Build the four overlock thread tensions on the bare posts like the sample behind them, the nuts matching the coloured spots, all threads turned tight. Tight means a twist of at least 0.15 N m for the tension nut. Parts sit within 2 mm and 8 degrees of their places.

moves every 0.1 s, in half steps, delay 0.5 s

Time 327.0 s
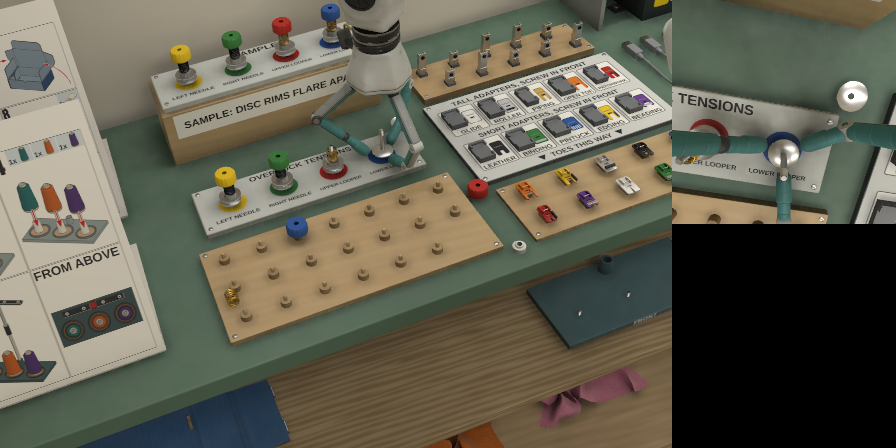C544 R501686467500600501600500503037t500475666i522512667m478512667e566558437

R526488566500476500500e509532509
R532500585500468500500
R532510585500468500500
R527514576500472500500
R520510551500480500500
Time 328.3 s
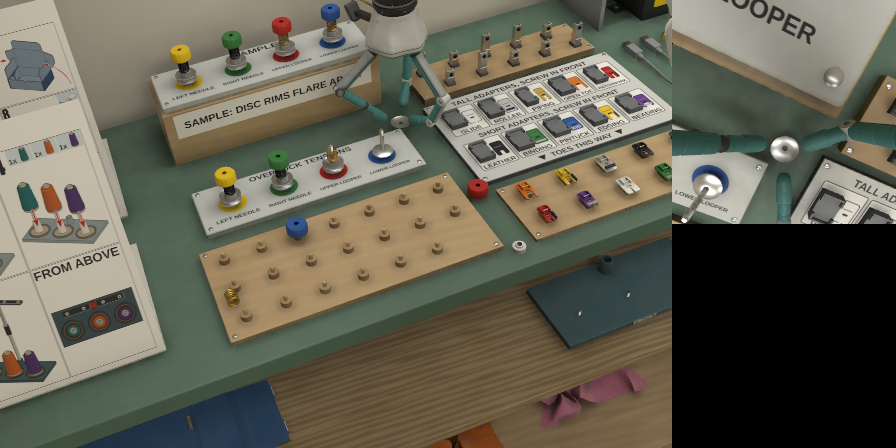C544 R507686488500600499596500528038t500474667i522513667m478513667e568565439

R502504496
R502508496
R501510496
R500512498
R500510498
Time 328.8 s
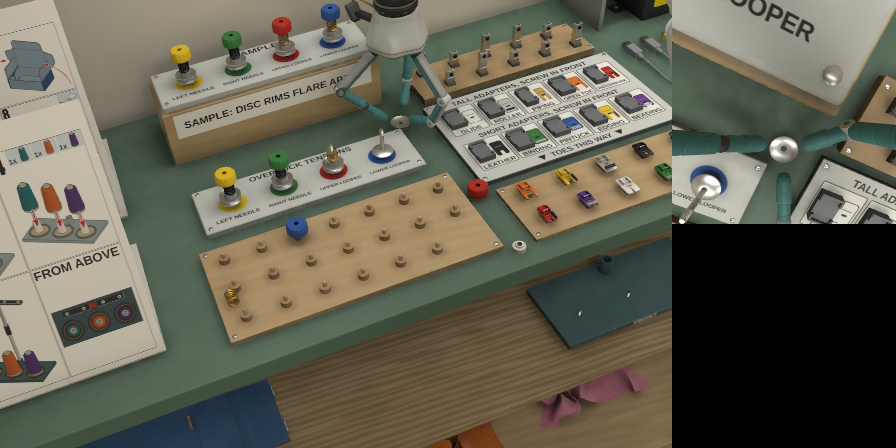C544 R507686488500600500596500528038t500474667i522513667m478513667e568565438

hold
hold
hold
Rt500501500i499500500m501500500
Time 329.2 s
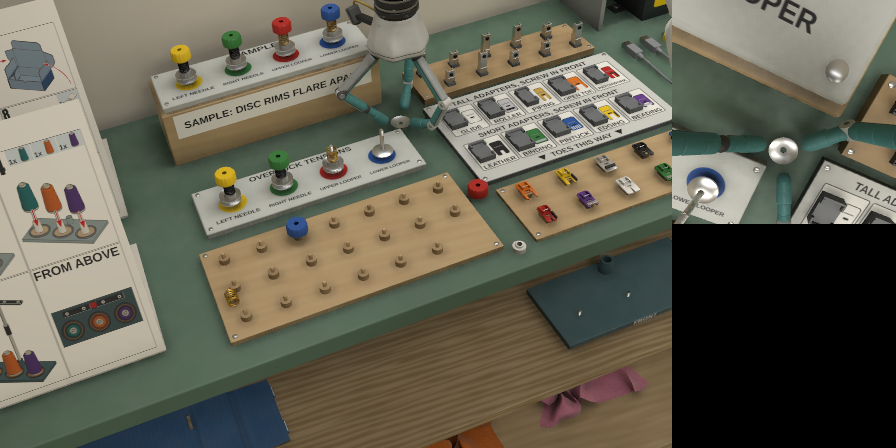C544 R508688488500600500596500528038t500474667i522513667m478513667e567566439

Rt500505500i496498500m504498500
hold
Rt500505500i496498500m504498500
Rt500505500i496498500m504498500
Rt500505500i496498500m504498500
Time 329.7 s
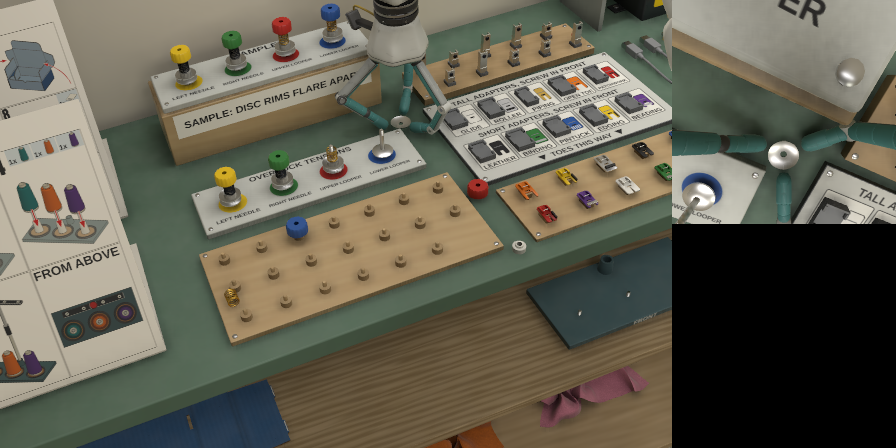C544 R508689488500600500596500528038t500474667i522513667m478513667e567567439

Rt500501500i496498500m500500501
Rt500501499i498499499m502498499
Rt500503497i496497497m505497497
Rt500503498i497498498m505498497
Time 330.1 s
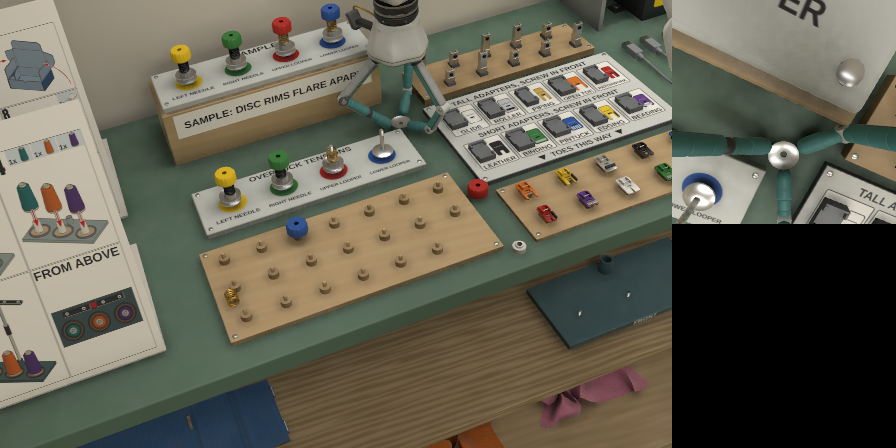C544 R508689488500600500596500528028t500480667i518510667m483510667e567567439

Rm504498498
R501496496m503498499
R501490496
R496470481500504500500i497499499m502498499
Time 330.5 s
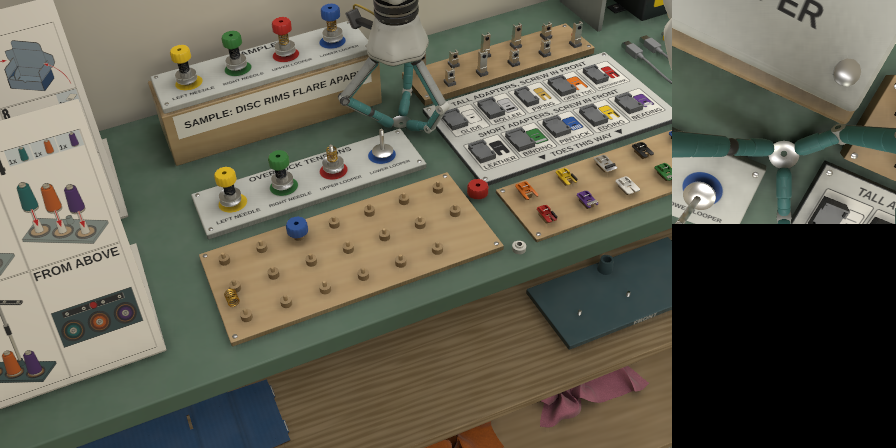C544 R508689488500600500596500528023t500483667i516509667m484509667e567566439

R489444460500510500500t500501500
R480424435500516500500i498500499
R471418414500520500500
R469436409500520500500t500502499
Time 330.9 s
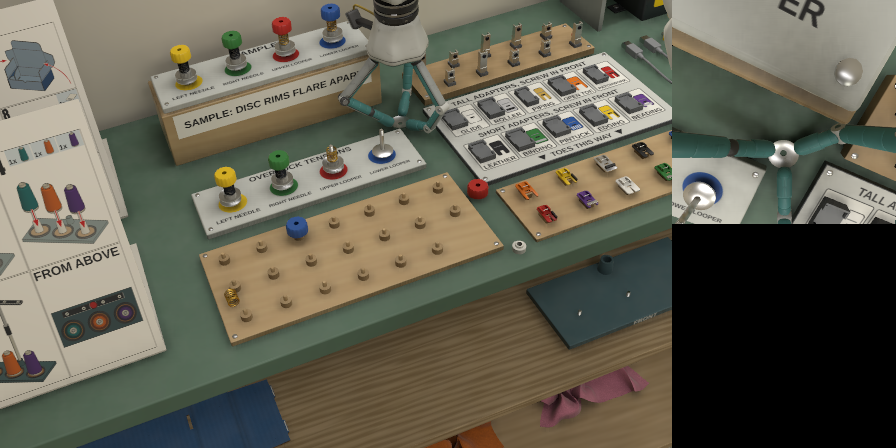C544 R507689488500600500596500528022t500484666i516509667m485509667e567566439

R470462416500520500500e499480494
R479486441498514500500e494498499
R488496468
R498498488
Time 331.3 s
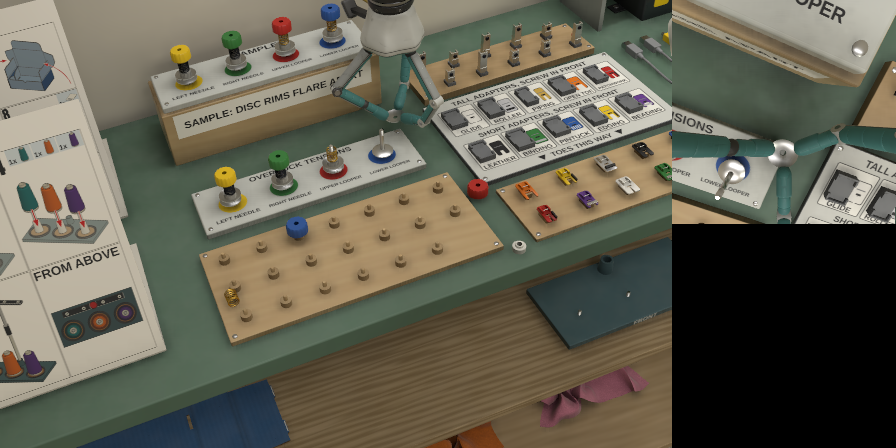C544 R505680481500600500597500522022t500483667i515509667m485509667e569561437

hold
Ri498498499
Rt500503499m502498499
hold
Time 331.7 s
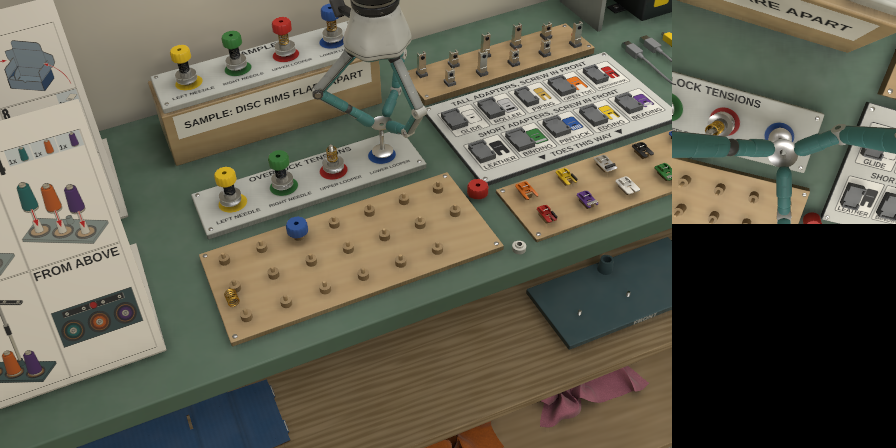C544 R501674468500600500599500512022t500483667i515509666m485509667e571554435

hold
R502496500t500502499i499498499m502499499
hold
hold
Ri498499499
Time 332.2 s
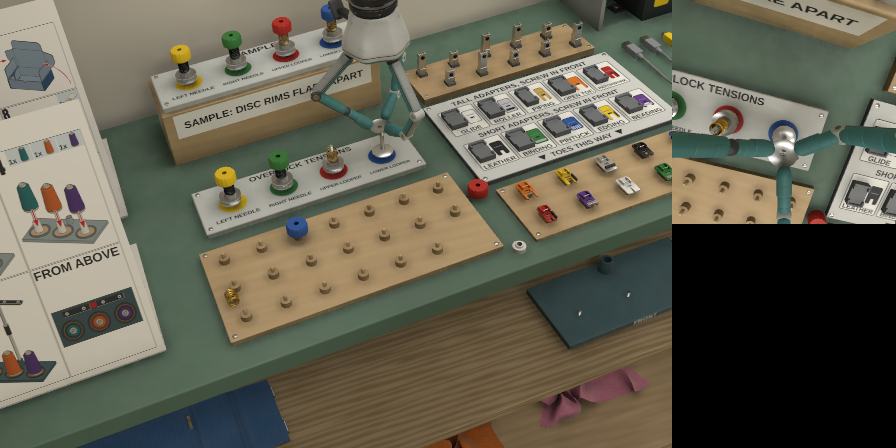C544 R500674467500600500599500512022t500483667i515509666m484509667e571554435

hold
hold
hold
R502500496t500502498m502498499
R502504496
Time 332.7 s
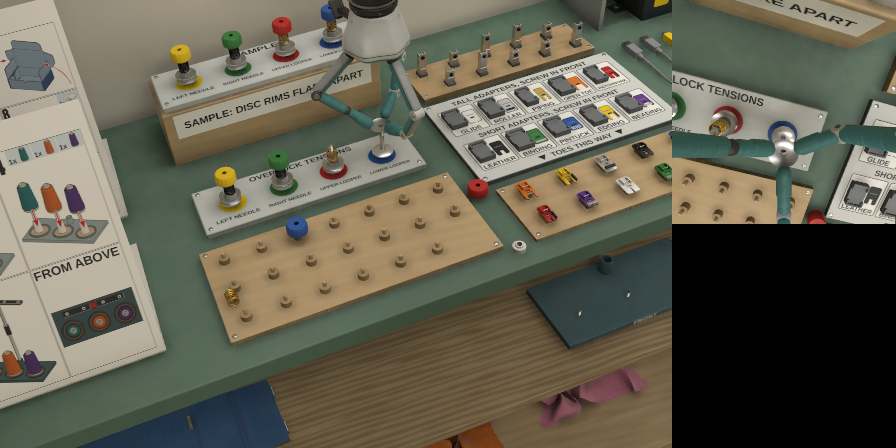C544 R500674468500600500599500512022t500484667i516508667m484509667e571554435

R502508496i497499499
R502512496
R502512496
R502512498m503499499
hold
R502504498t500503499
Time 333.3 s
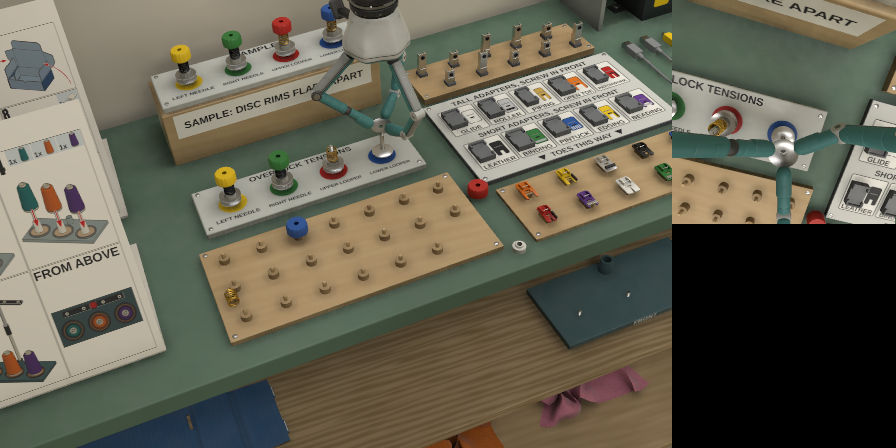C544 R500675468500600500599500512022t500484666i516508667m484509667e571554435

R502500498
R500498498m504498498
hold
R501500496
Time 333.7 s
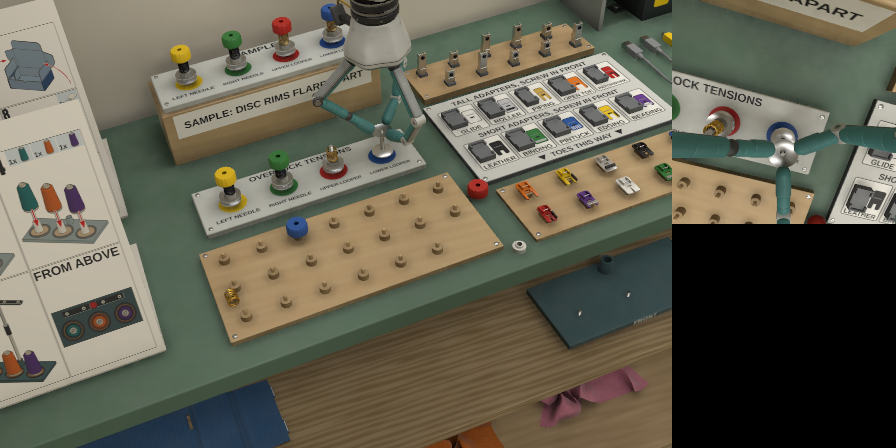C544 R501677467500600500599500512022t500484666i516509667m484509667e570555436

hold
R502500496
R502502496
R502504498
R502508498
R502510498
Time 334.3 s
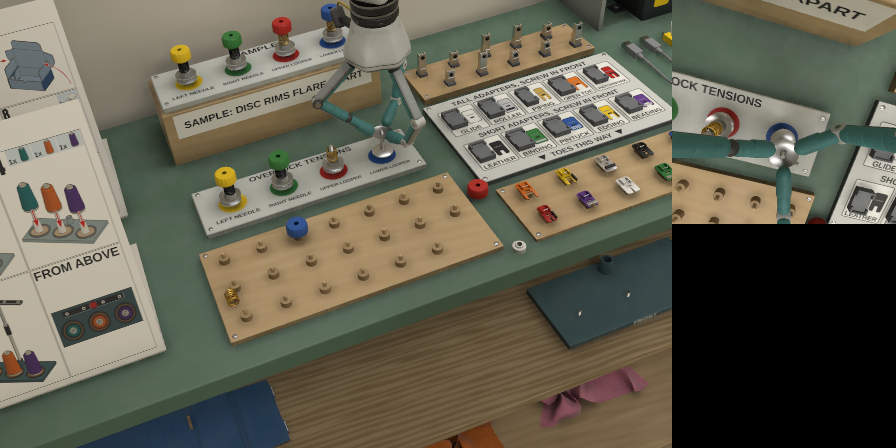C544 R500678467500600500599500512022t500484666i516509667m484509667e570555436

R502510498
R502510498
R502512498
R502512498
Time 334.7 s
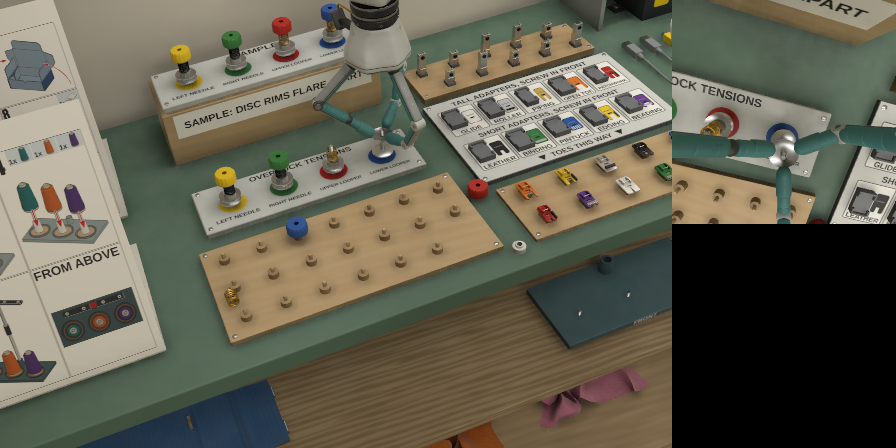C544 R501678467500600500599500512022t500484666i516509667m484509667e569555436

R502512498
R502512498
hold
hold
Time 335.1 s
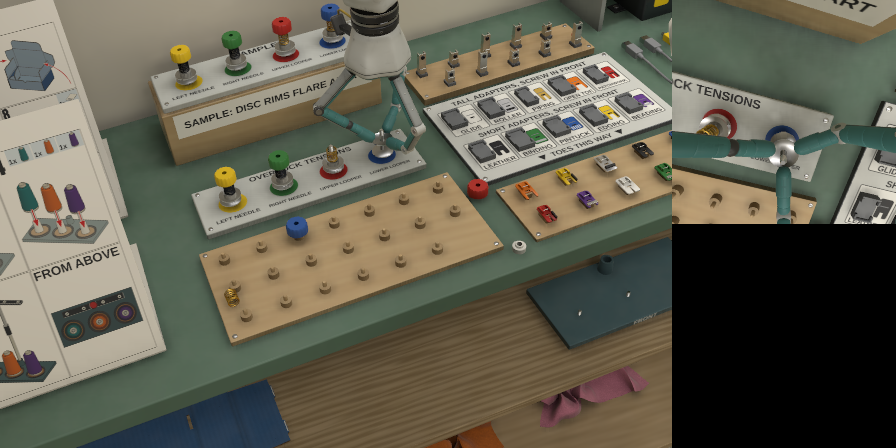C544 R501681467500600499599500512022t500484666i516509667m484509667e569556436

hold
hold
Rt500501500i498499499m502499499
Rt500501500i499500500m501500500
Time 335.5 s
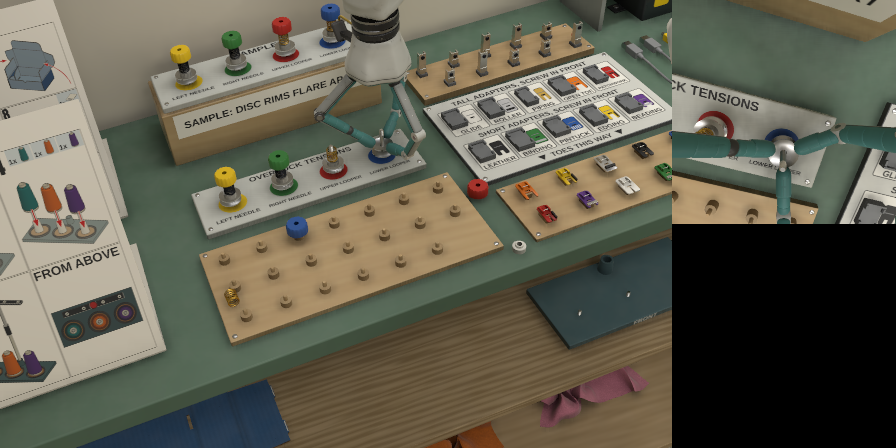C544 R501683467500600500599500512022t500484666i516509667m484509667e568557437

Rt500499500i501501500m499501500
Rt500498500i502501500m498501500
Rt500497500i503501500m497501500
Rt500497500i503501500m497502500
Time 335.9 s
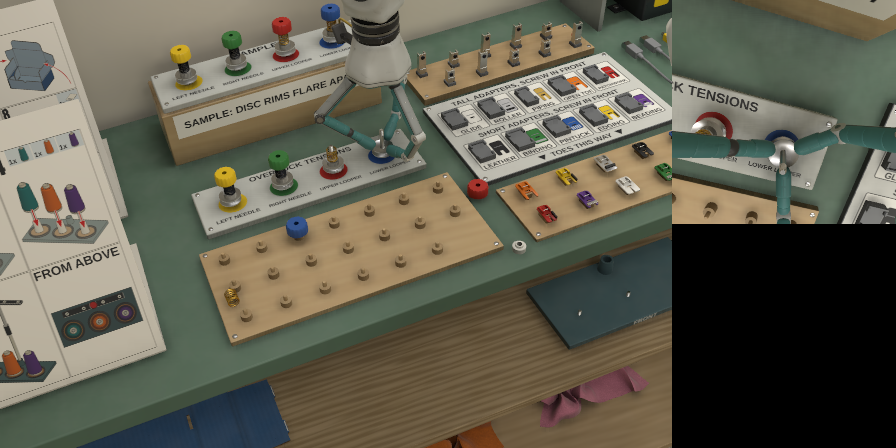C544 R501684467500600500599500512022t500484666i516509667m484509667e568558437

Rt500494500i504503500m496503500
Rt500495501
Rt500496501
hold
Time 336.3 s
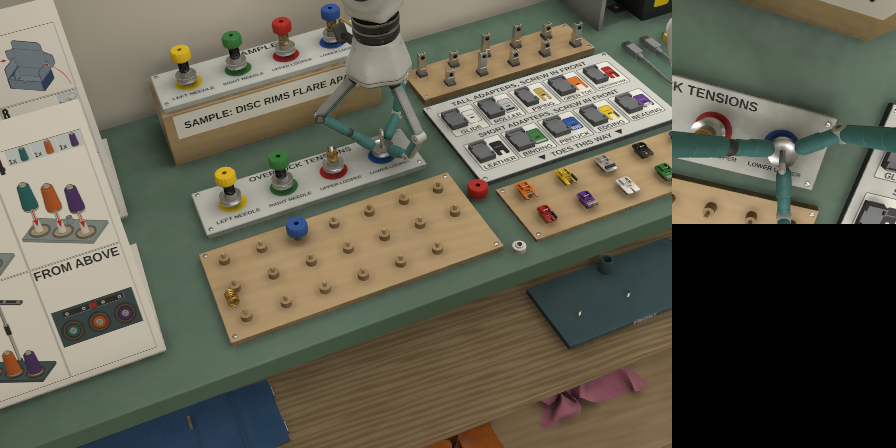C544 R501684467500600500599500512024t500483666i517509667m483509667e568558437

R501494496
R501490496
R510478487
R528462467
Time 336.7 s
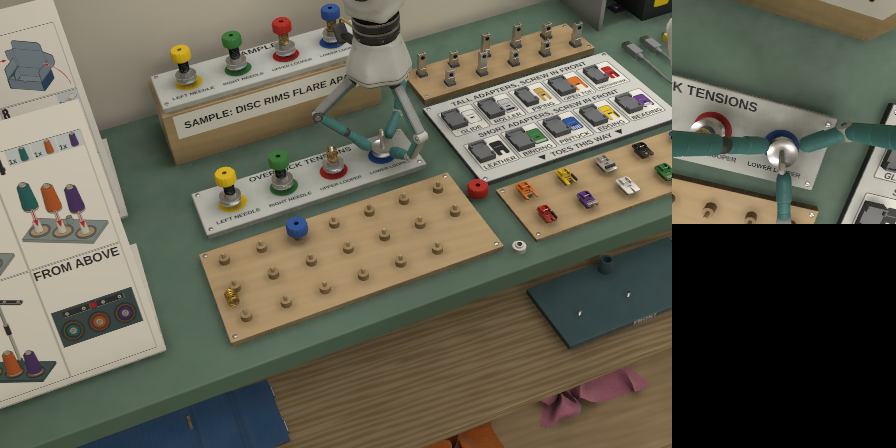C544 R501684468500600500599500512035t500476666i521512667m479512667e568558437

R549448444
R566442424
R571446416
R566454422500502500500e558450469
